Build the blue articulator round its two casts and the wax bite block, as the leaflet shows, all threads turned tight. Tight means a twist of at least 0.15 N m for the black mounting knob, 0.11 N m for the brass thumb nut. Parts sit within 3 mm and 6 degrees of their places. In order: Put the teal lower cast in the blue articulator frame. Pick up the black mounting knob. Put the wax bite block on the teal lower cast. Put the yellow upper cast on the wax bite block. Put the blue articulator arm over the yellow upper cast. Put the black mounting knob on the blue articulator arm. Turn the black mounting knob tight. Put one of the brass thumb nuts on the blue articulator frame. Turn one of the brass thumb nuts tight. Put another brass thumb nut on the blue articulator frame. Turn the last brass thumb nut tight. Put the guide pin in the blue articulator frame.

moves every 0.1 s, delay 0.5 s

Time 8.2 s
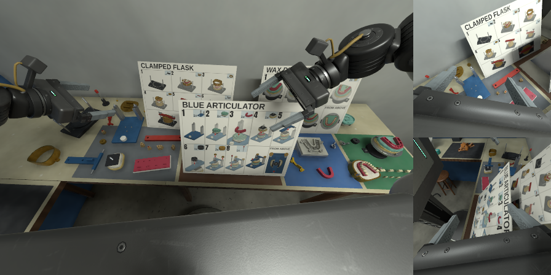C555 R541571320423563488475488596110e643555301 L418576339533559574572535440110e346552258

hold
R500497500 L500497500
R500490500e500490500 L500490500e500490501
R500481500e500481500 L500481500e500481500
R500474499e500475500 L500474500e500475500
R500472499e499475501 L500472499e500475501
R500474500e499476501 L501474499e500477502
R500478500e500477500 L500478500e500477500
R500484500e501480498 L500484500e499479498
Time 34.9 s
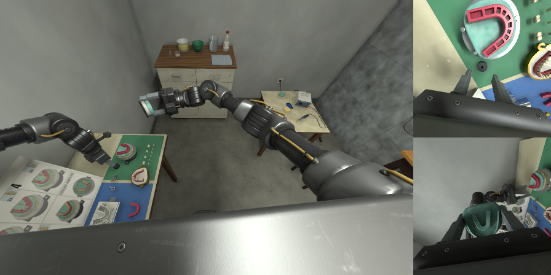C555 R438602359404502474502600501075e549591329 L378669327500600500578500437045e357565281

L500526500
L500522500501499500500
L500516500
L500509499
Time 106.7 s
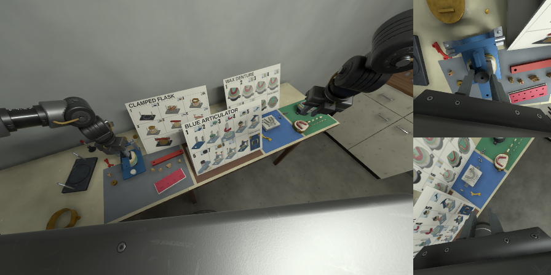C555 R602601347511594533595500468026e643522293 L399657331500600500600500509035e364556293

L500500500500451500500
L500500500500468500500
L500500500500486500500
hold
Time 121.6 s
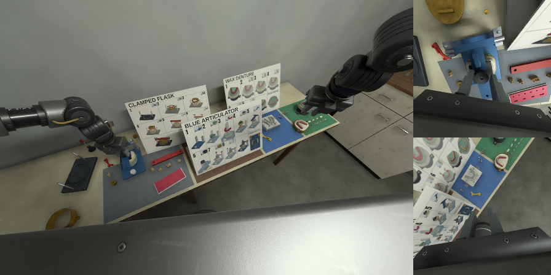C555 R602600347511594533595500468026e643522293 L399657331500600500600500509036e364555294

L500500500500451500500
L500500500500468500500
L501501499500487500500
hold
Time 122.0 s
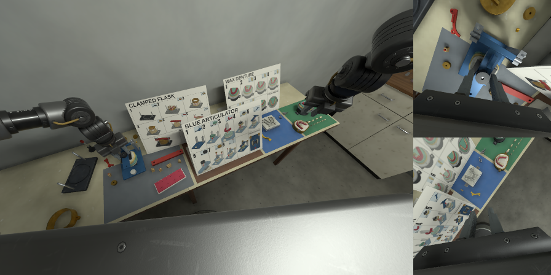C555 R602601347511594533595500468026e643522293 L399657331500600500568500573036e364558292

L500499500500500500488
hold
hold
L500500500
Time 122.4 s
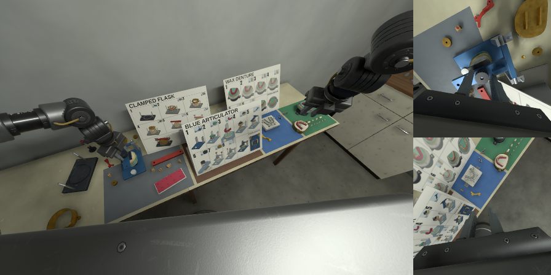C555 R602601347511594533595500468026e643523293 L399658331500600500520500598036e363560292

hold
hold
L500501500500508500494
L500502500500519500500
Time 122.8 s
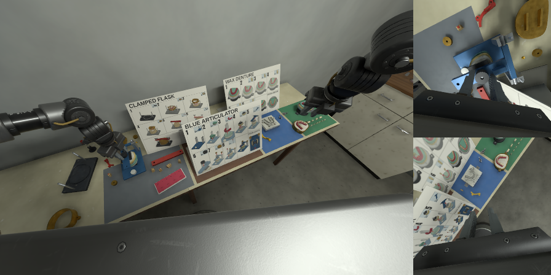C555 R602601347511594533595500468026e643523293 L399658331500600500519500598029e363560291

L500502500500536500500
L500503500500550500500e503494505
L500503500500558500500
L500502500500561500500
L500502499500560500500
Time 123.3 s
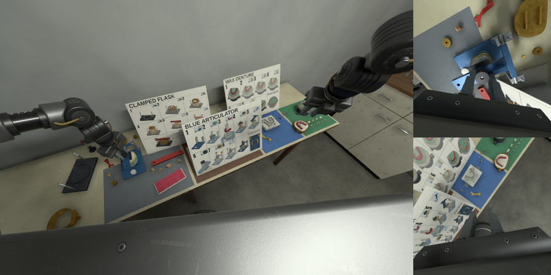C555 R602601347511594533595500468026e643523293 L399658331500600500526500597028e363560292

L500502499500561500500
L500502499500561500500e503492504
L500502500500557500510
L499502500500537500507
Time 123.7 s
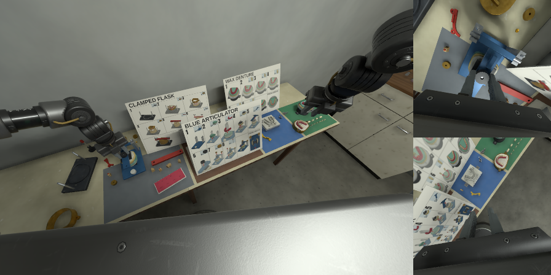C555 R602600347511594533595500468026e643522293 L399657332500600500581500559028e364557293

L499502500500516500500
hold
L500500500500497500500
L501500499500480500500
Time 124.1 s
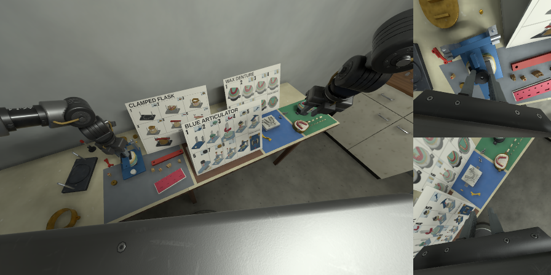C555 R602601347511594533595500468026e643523293 L400657332500600500598500480028e364555294

L501499499500461500500
L500499500500450500500
L499499500500448500500e499503499
L499500500500448500500
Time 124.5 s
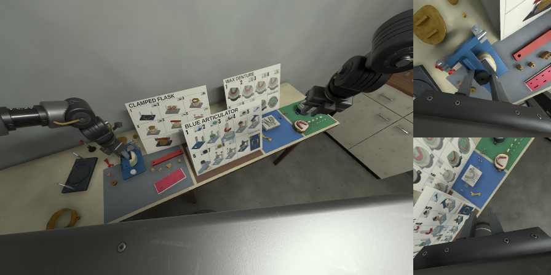C556 R602601347511594533595500468026e643522293 L399658331500600500591500458035e365554294

L500499500500448500500
L500499500500448500500
L500500500500447500500
L500500500500447500500
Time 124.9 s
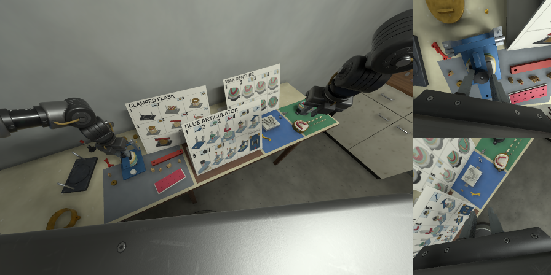C555 R602601347511594533595500468026e643522293 L399658331500600500600500509035e364556293

L500500500500451500500e499503498
L500500500500468500500
L500500500500486500500
hold
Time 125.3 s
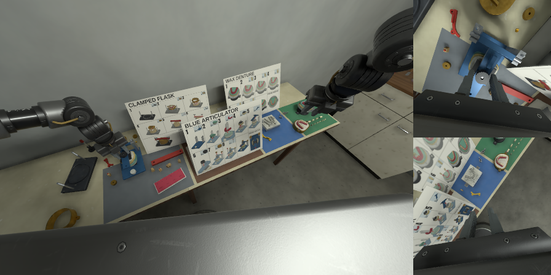C555 R602600347511594533595500468026e643522293 L399657331500600500569500573035e364557293

L501500500500500500488
hold
hold
hold
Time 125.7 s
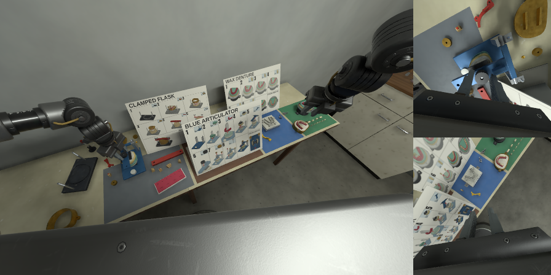C555 R602601347511594533595500468026e643522293 L399658331500600500520500598035e363560292

hold
hold
L500500499499502500493
L500501499499508500504
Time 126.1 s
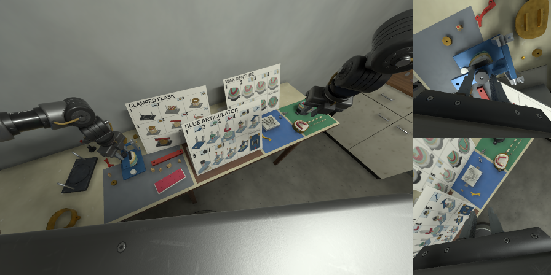C555 R602601347511594533595500468026e643522293 L399658331500600500519500598029e363560292

L500501499500518500500
L500502499500535500500
L500502500500550500500
L500502500499559500500e504493506
L500502500499561500500
L500502500500561500500
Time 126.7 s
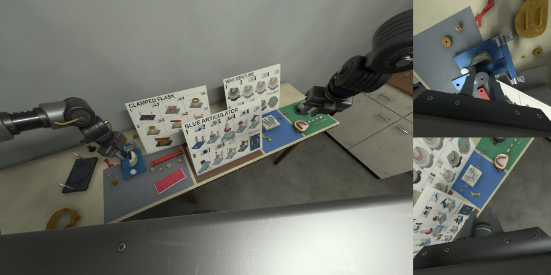C555 R602601347511594533595500468026e643522293 L399658331500600500523500597029e363560292

L500502499500561500500
L499502499500561500500e503491504
L499502500500557500510
L499502500500538500507
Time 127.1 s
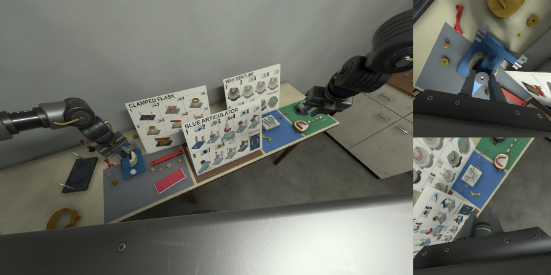C555 R602601347511594533595500468026e643522293 L399658332500600500574500567029e364558293

L500501500500517500500
hold
L500500500500497500500
L500499500500479500500
